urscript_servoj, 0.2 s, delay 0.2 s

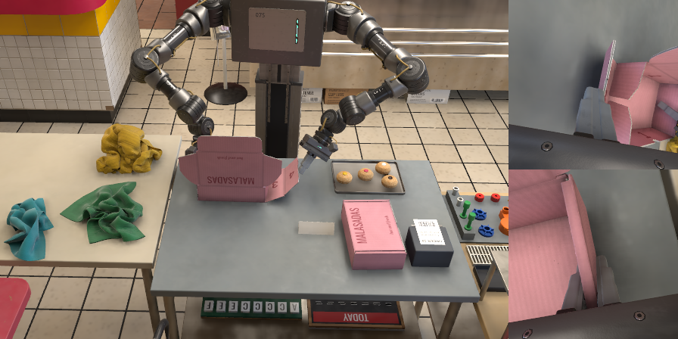R joints 77 34 -113 100 -46 -37 -37, 556 -229 808, 43 3 -90, 8 -100 1, 9. L joints 79 41 -118 114 -15 -31 -29, 522 138 874, 47 -48 -74, 7 -81 58, 0. Torso joints 781. Camera 2071 164 2092, -78 -10 -62, -13 99 0
servoj([1.3481, 0.5917, -1.9797, 1.7460, -0.7997, -0.6461, -0.6542]) # right
rq_move(234) # right
servoj([1.3784, 0.7231, -2.0508, 1.9908, -0.2542, -0.5405, -0.5085]) # left
rq_move(255) # left
set_torso([0.781])

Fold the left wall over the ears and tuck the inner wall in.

servoj([1.3354, 0.5873, -1.9830, 1.7291, -0.7822, -0.6378, -0.6678]) # right
rq_move(255) # right
servoj([1.4318, 0.6726, -2.0480, 1.9999, -0.3109, -0.5512, -0.4193]) # left
set_torso([0.780])
